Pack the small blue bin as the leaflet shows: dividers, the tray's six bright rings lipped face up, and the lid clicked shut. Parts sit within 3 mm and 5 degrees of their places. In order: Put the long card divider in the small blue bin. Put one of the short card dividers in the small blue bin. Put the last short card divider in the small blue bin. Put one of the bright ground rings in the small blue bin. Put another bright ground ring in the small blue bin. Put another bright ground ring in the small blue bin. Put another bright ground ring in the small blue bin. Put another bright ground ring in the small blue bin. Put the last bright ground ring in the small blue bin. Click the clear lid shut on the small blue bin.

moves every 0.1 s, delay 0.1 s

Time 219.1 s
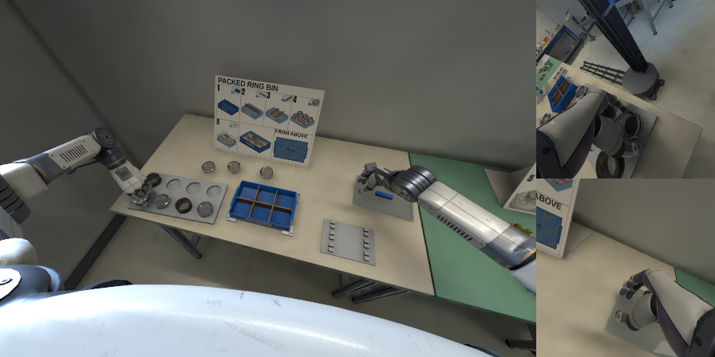C554 R581652356476597508533500594029t515525625i523569626m506569625r490540566l479539559e625593256 L382661349495600505429493570044t515494624i515413625m506456575r490460566l479461559e375578295 E509554

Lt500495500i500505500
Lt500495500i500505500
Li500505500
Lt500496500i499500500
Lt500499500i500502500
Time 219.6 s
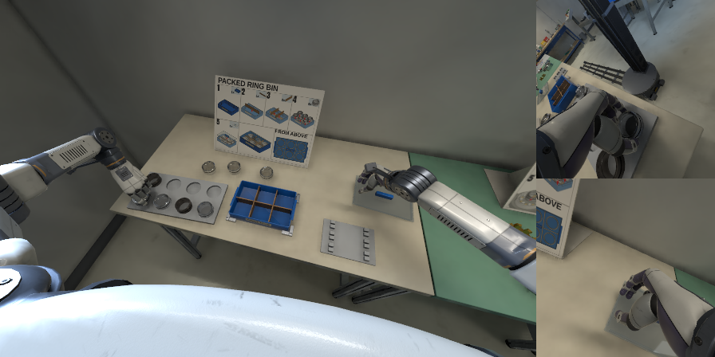C554 R581652356476597508533500594029t515525625i523569626m506569625r490540566l479539559e625593256 L382661349495600505429493570034t515487624i515420626m506456575r490460566l479461559e375578295 E509554

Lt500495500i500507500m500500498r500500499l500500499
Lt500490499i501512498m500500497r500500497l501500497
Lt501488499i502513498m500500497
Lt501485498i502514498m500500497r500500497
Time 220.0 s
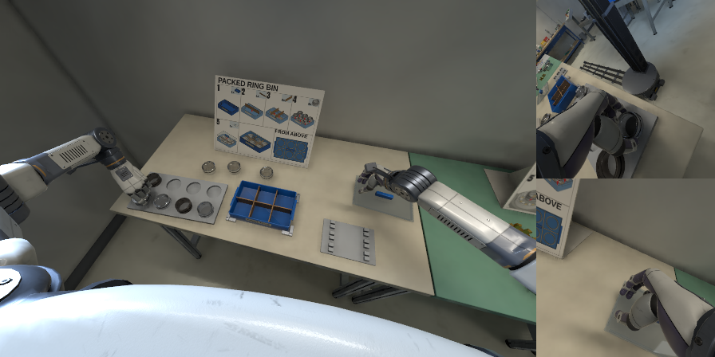C554 R581652356476597508533500594029t515525625i523569626m506569625r490540566l479539559e625593256 L382661349495600505429493570033t515486624i515421626m506456573r490460565l479461558e375578295 E509554

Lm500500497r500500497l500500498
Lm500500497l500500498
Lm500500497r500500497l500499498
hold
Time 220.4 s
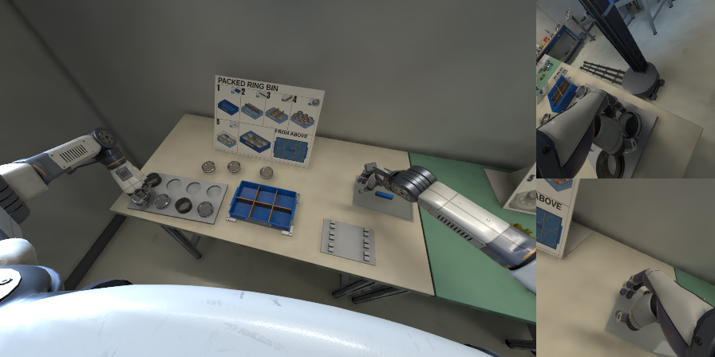C555 R581652356476597508533500594029t515525625i523569626m506569625r490540566l479539559e625593256 L382661349495600505429493570032t515486624i516422625m506456569r490460561l479460555e375578295 E509554

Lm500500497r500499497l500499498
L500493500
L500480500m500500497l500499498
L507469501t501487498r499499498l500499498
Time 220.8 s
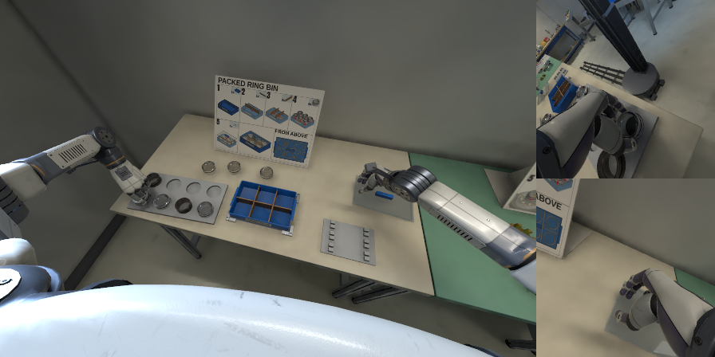C555 R581652356476597508533500594029t515525625i523569626m506569625r490540566l479539559e625593256 L382660349495600505429493570031t515485624i516421625m506456565r491459558l479459553e375578295 E509554

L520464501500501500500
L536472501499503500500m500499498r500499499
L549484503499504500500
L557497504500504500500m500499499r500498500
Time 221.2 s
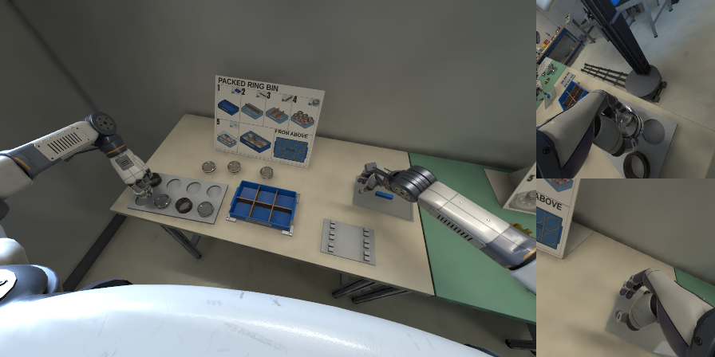C554 R581652356476597508533500594029t515525625i523569626m506569625r490540566l479539559e625593256 L392647350495600505431493572032t515485624i516421625m506456563r490459556l478458551e372573293 E509554

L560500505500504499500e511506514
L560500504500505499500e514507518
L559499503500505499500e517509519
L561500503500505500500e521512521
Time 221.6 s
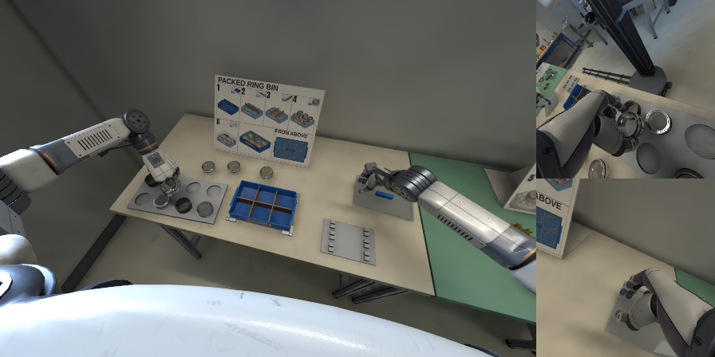C555 R581652356476597508533500594029t515525625i523569626m506569625r490540566l479539559e625593256 L416647352495600505436493576032t515485624i516421625m506455562r490457556l478458551e376575298 E509554

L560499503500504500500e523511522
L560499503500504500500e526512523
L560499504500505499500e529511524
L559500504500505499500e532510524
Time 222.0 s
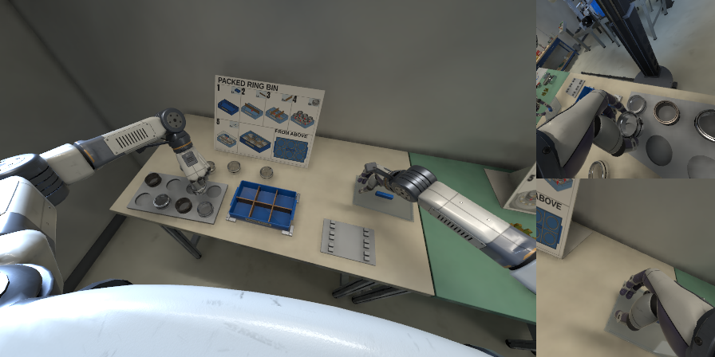C555 R581652356476597508533501594029t515525625i523569626m506569625r490540566l479539559e625593256 L440647353495600505441493580032t515485624i516421625m506455562r490457556l478458551e385580307 E509554

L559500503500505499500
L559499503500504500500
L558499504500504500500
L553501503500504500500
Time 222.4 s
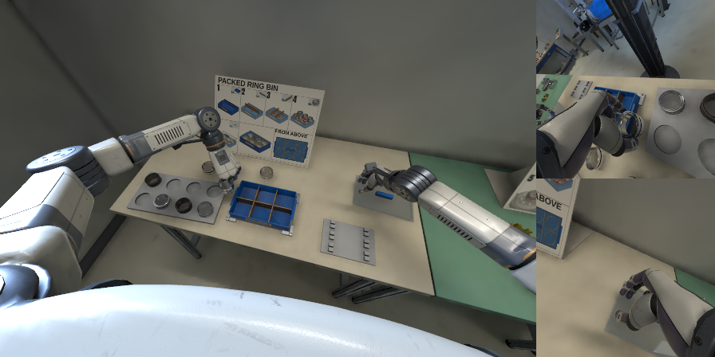C555 R581652356476597508533500594029t515525625i523569626m506569625r490540566l479539559e625593256 L464647355496600505446493584032t515485624i516421625m506455562r490457556l478458551e400584316 E509554

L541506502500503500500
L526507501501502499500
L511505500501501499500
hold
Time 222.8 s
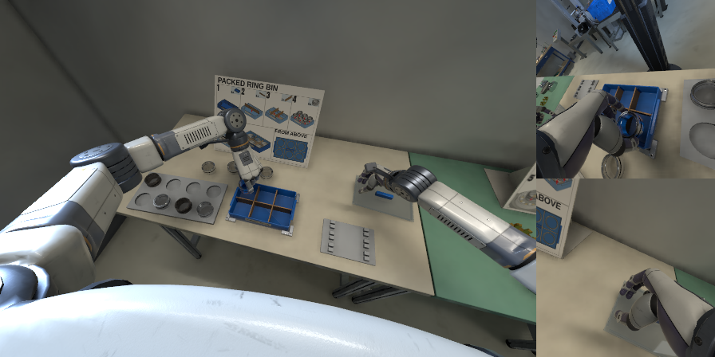C555 R581652356476597508533501594029t515525625i523569626m506569625r490540566l479539559e625593256 L479649355496600506449493586032t515485624i516421625m506455562r490457556l478458551e413587322 E509554

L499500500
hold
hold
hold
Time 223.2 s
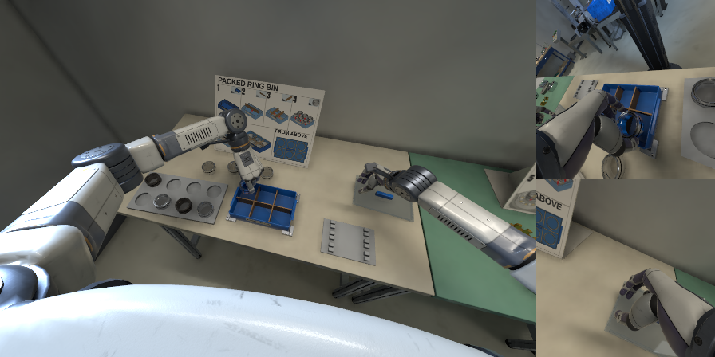C555 R581652356476597508533500594029t515525625i523569626m506569625r490540566l479539559e625593256 L479650355497600506449493586032t515485624i516421625m506455562r490457556l478458551e414588322 E509554

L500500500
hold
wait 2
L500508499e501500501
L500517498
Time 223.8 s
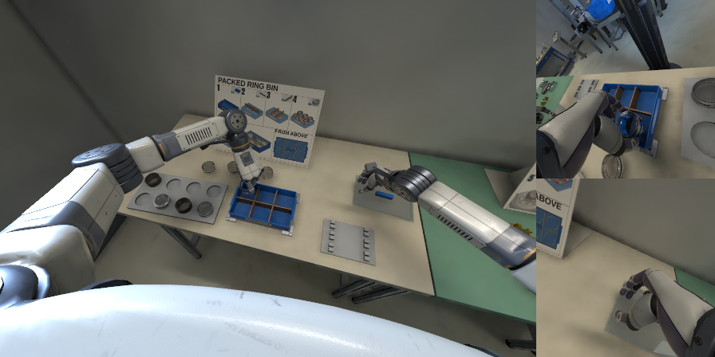C555 R581652356476597508533500594029t515525625i523569626m506569625r490540566l479539559e625593256 L479650355497600506449493586032t515485624i516421625m506455562r490457556l478458551e414588322 E509554

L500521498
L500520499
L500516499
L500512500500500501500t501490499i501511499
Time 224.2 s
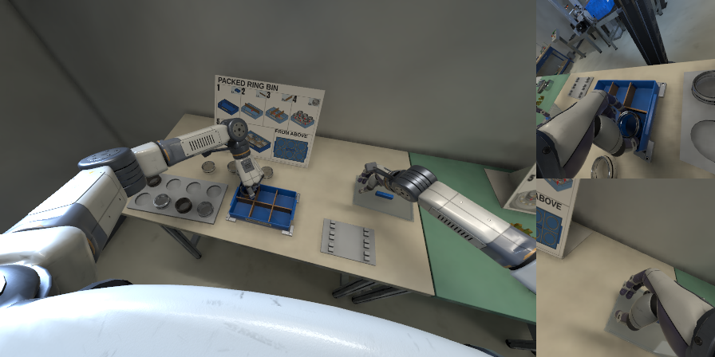C555 R581652356476597508533500594029t515525625i523569626m506569625r490540566l479539559e625593256 L479658355497600506449493586032t515485624i516421625m506455562r490457556l478458551e415590321 E509554

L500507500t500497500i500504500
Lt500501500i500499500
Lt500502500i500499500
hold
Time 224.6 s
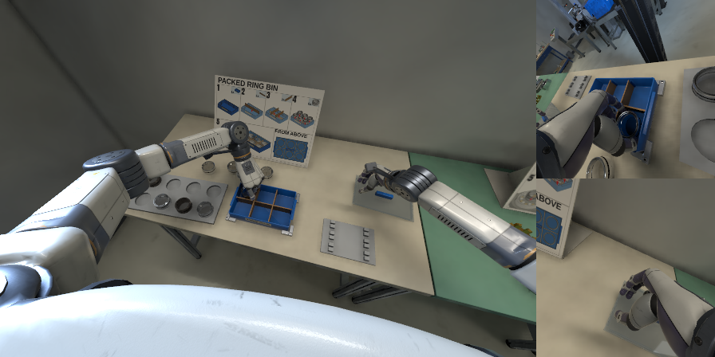C554 R581652356476597508533500594029t515525625i523569626m506569625r490540566l479539559e625593256 L479660355496600506450493586033t515486624i515421626m506455562r490457556l478458551e416591321 E509554

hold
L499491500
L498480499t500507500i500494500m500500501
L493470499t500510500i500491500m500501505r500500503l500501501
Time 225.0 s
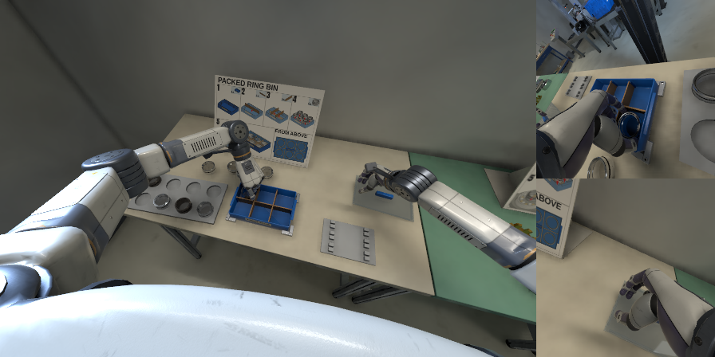C555 R581652356476597508533500594029t515525625i523569626m506569625r490540566l479539559e625593256 L479658355496600506450493586034t515487624i515420626m506455562r490457556l478458551e416591321 E509554

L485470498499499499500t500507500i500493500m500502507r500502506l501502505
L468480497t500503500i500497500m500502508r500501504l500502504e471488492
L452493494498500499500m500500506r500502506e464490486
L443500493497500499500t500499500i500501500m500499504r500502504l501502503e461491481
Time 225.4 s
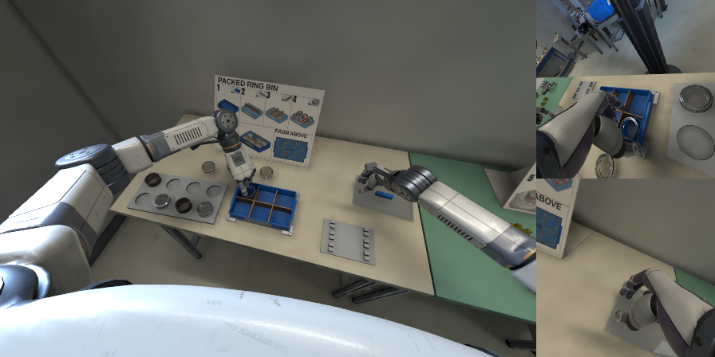C554 R581652356476597508533500594029t515525625i523569626m506569625r490540566l479539559e625593256 L470648354497600505449494586045t515495624i515412626m506457571r490458561l478460555e408586320 E509554

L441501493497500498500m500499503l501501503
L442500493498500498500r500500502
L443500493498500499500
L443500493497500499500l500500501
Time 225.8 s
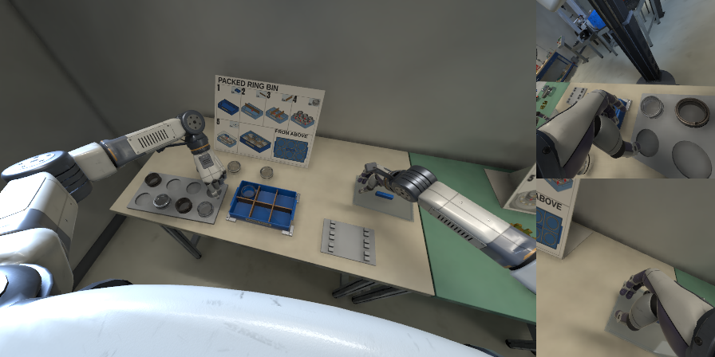C555 R581652356476597508533500594029t515525625i523569626m506569625r490540566l479539559e625593256 L447648351500600502449498586044t515494624i515413626m506456574r490460566l479462558e393583312 E509554

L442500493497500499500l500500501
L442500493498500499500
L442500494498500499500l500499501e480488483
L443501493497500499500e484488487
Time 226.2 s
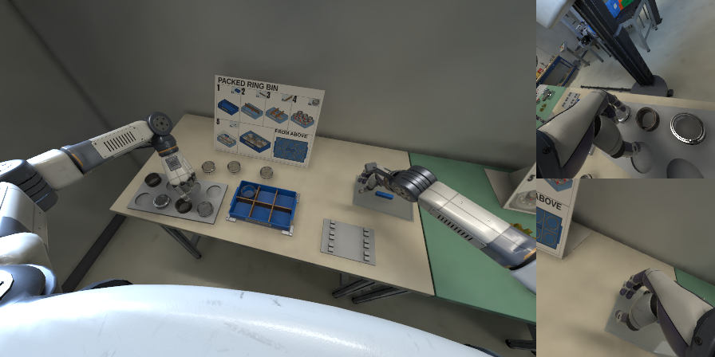C555 R581652356476597508533500594029t515525625i523569626m506569625r490540566l479539559e625593256 L423648348501600499449502586044t515494624i515413626m506456574r490460566l479462559e382580303 E509554

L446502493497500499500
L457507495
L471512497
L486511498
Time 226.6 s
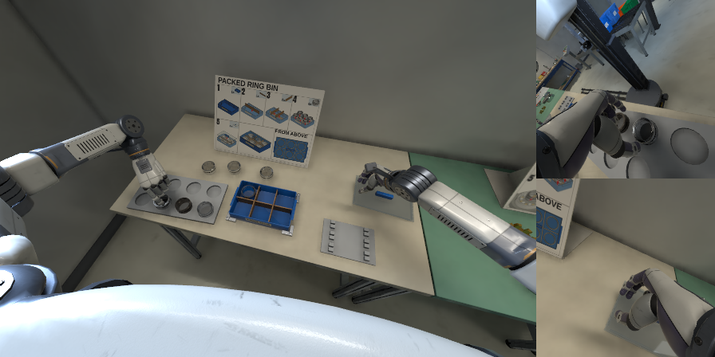C554 R581652356476597508533500594029t515525625i523569626m506569625r490540566l479539559e625593256 L404650345503600496449505586044t515494624i515413626m506456574r490460566l479461559e377576298 E509554

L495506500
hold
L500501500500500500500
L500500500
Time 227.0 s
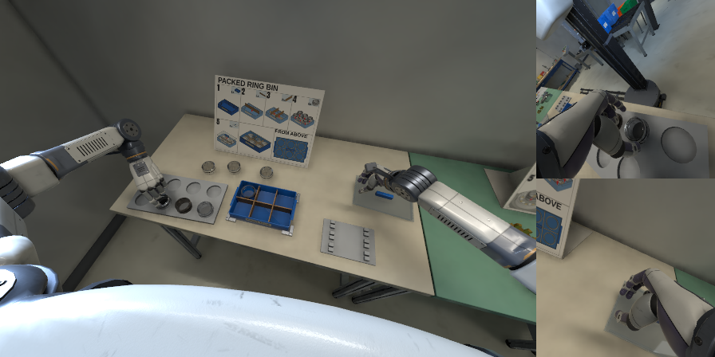C554 R581652356476597508533500594029t515525625i523569626m506569625r490540566l479539559e625593256 L401653345503600496449505586044t515494624i515413626m506456574r490460566l479461559e377577298 E509554

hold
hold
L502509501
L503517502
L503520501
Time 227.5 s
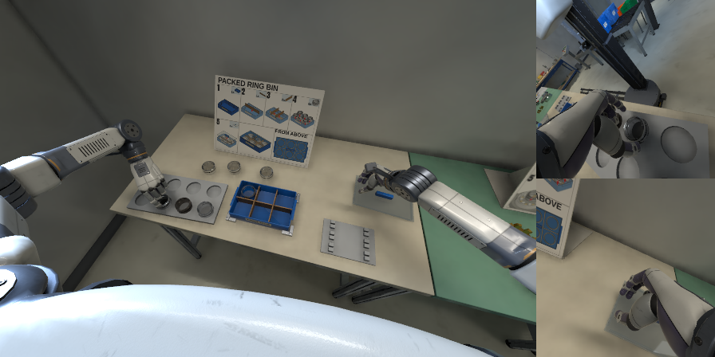C554 R581652356476597508533500594029t515525625i523569626m506569625r490540566l479539559e625593256 L402655345503600496449505586044t515494624i515413626m506456574r490460566l479461559e377577298 E509554

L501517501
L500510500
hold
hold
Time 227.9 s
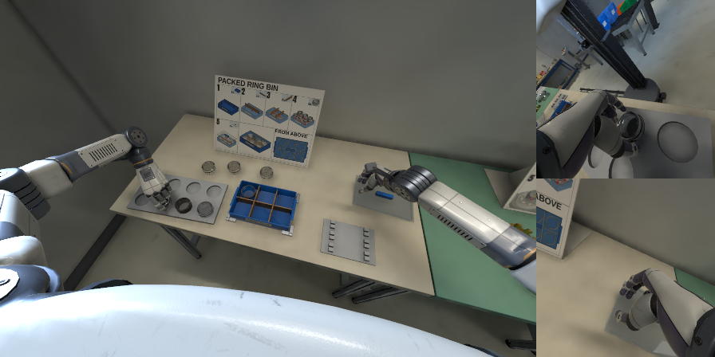C555 R581652356476597508533500594029t515525625i523569626m506569625r490540566l479539559e625593256 L402660346503600496449505586044t515494624i515413626m506456574r490460566l479461559e380581299 E509554

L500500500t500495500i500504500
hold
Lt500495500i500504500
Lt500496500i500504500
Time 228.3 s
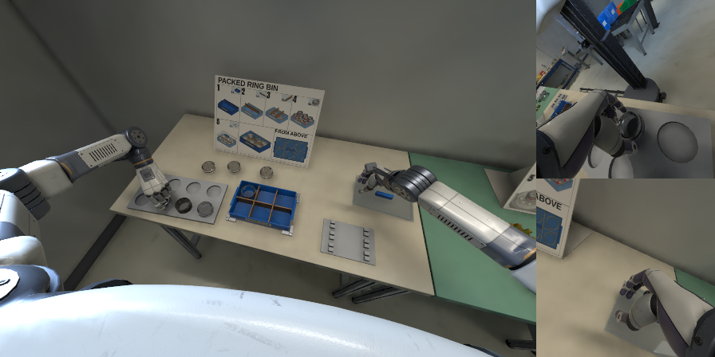C555 R581652356476597508533500594029t515525625i523569626m506569625r490540566l479539559e625593256 L402660346503600496449505586038t515489624i515417626m506456574r490460566l479461559e380581299 E509554

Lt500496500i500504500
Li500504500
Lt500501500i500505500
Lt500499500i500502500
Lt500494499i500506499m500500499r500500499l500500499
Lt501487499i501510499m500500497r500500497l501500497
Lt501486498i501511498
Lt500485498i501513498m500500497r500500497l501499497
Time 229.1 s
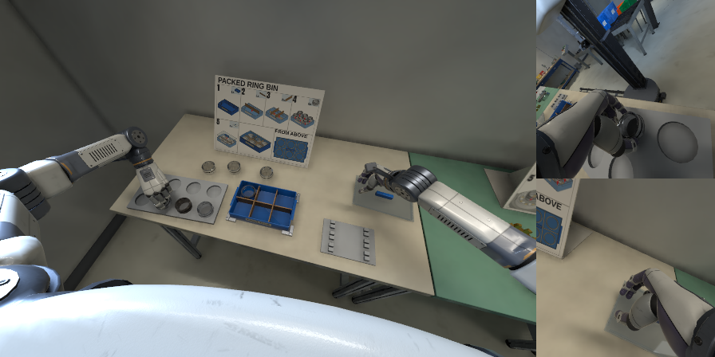C554 R581652356476597508533500594029t515525625i523569626m506569625r490540566l479539559e625593256 L402660346503600496449505586032t515486624i515422625m506456573r490460565l479461558e380581299 E509554

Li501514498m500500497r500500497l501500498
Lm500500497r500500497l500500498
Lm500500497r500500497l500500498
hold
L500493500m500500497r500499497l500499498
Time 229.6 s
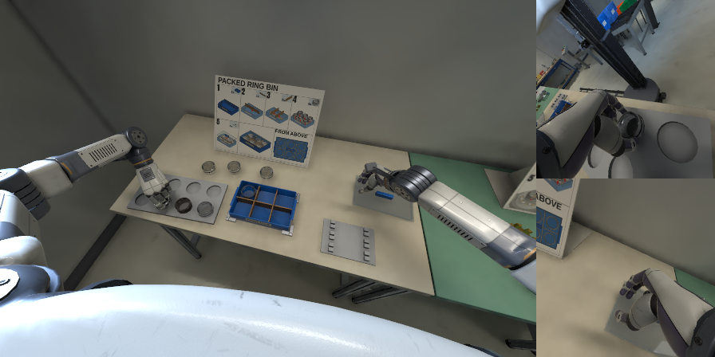C554 R581652356476597508533500594029t515525625i523569626m506569625r490540566l479539559e625593256 L402660346503600496449505586031t515485624i515422625m506456568r490460560l479460554e380581299 E509554

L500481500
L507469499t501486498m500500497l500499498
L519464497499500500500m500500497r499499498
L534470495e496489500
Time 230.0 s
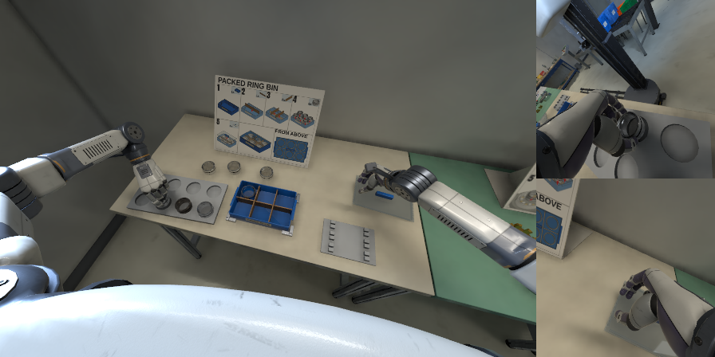C555 R581652356476597508533500594029t515525625i523569626m506569625r490540566l479539559e625593256 L403654345503600496449505586031t514485624i515422625m506456565r490459558l479459552e378578298 E509554

L547484493
L555496492
L558500491m500499500r500498499l500499499
L558500491
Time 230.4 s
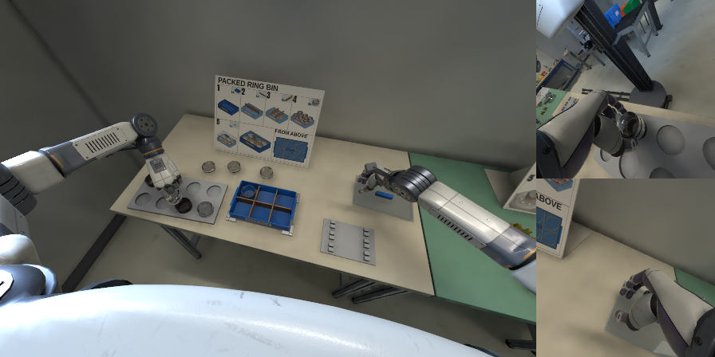C554 R581652356476597508533500594029t515525625i523569626m506569625r490540566l479539559e625593256 L420646343502600495449505586031t514485624i515422625m506456563r490458556l478459551e378577299 E509554

L557499491
L559499491e519510517
L558500491e521509518
L558500492
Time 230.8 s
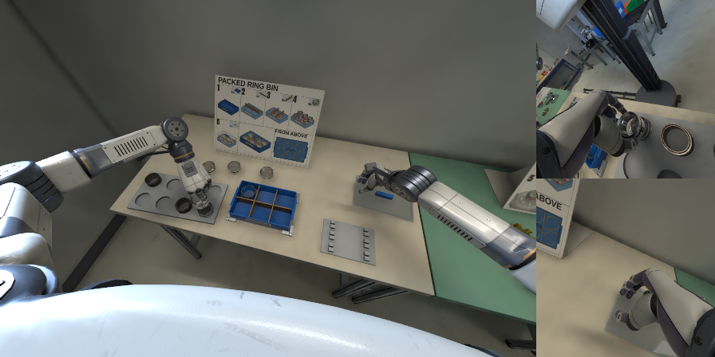C554 R581652356476597508533500594029t515525625i523569626m506569625r490540566l479539559e625593256 L444646339502600495449505586032t514485624i515422625m506455563r490457556l478458550e384581305 E509554

L557499492
L558499491
L558499491
L558499491e535510518
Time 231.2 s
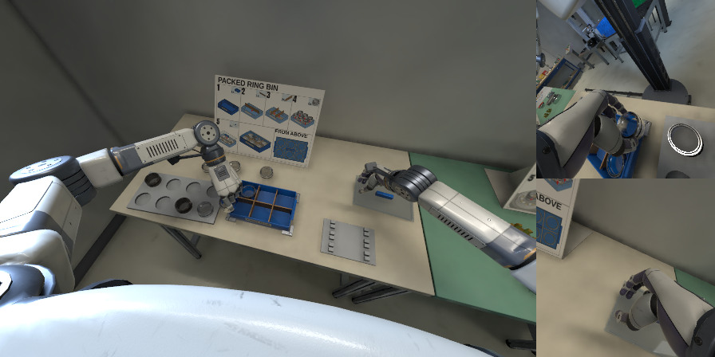C555 R581652356476597508533500594029t515525625i523569626m506569625r490540566l479539559e625593256 L468646336502600495449506586032t514485624i515422625m506455563r490457556l478458550e395586312 E509554

L558499491e538508518
L558500491e541509516
L557500491e543509514
L551502492e540508511
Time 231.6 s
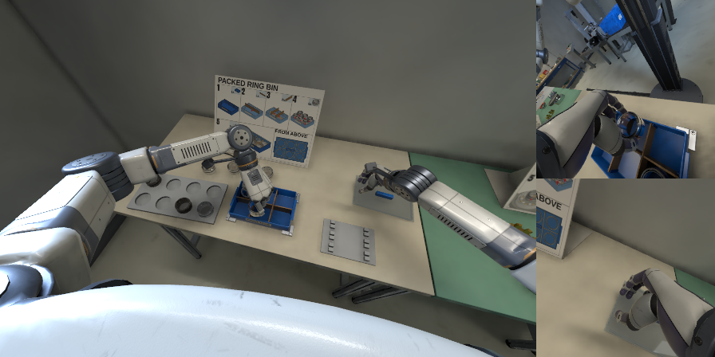C555 R581652356476597508533500594029t515525625i523569626m506569625r490540566l479539559e625593256 L491646332502600495449506586032t514485624i515422625m506455563r490457556l478458550e411591319 E509554

L539505493t502486498e532506507
L524506496
L511504498
L502502499
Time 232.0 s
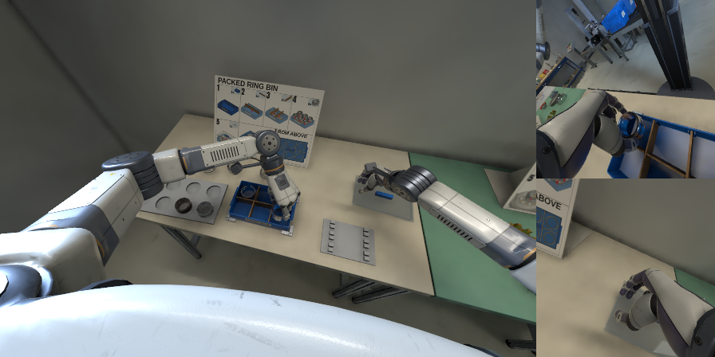C555 R581652356476597508533500594029t515525625i523569626m506569625r490540566l479539559e625593256 L508648330502600495449506586032t515485624i515422625m506455563r490457556l478458550e424594322 E509554

hold
hold
hold
hold
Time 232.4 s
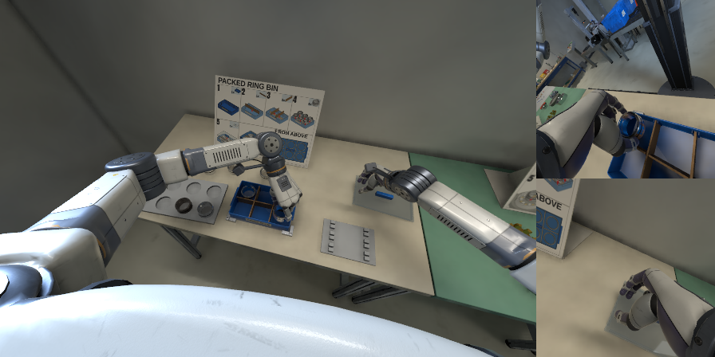C555 R581652356476597508533500594029t515525625i523569626m506569625r490540566l479539559e625593256 L509649329503600495449506586032t515485624i515422625m506455563r490457556l478458550e425594322 E509554

L500500500500501500500
hold
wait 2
L499508501
L498517502501500500500
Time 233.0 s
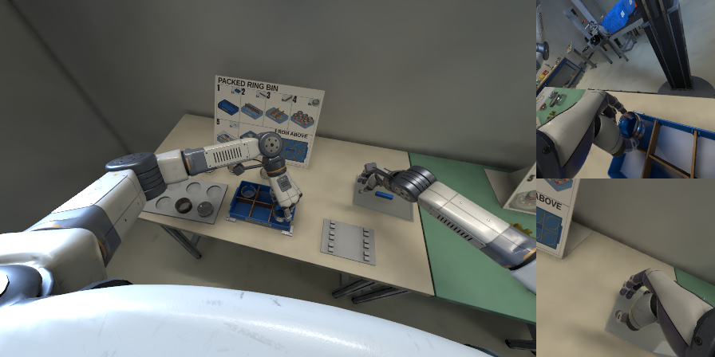C555 R581652356476597508533500594029t515525625i523569626m506569625r490540566l479539559e625593256 L509649329503600495449506586032t515485624i515422625m506455563r490457556l478458550e425594322 E509554

L498522501
L499520501
L500516500
L501512500t500490499i501510499
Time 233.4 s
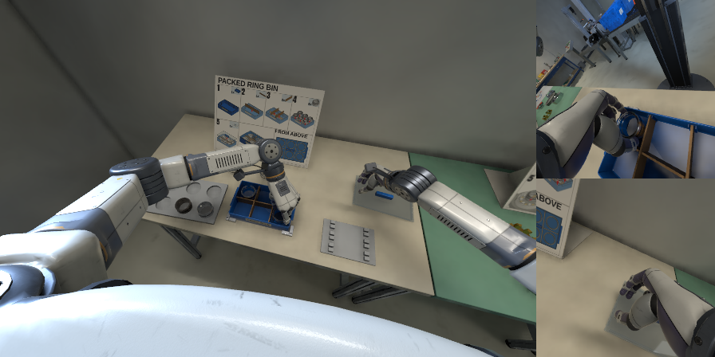C555 R581652356476597508533500594029t515525625i523569626m506569625r490540566l479539559e625593256 L508657330503600496449505586032t515485624i515422625m506455563r490457556l478458550e426597321 E509554

Lt500497500i500503500
L500502500t500501500i500499500
Lt500502500i500498500
hold
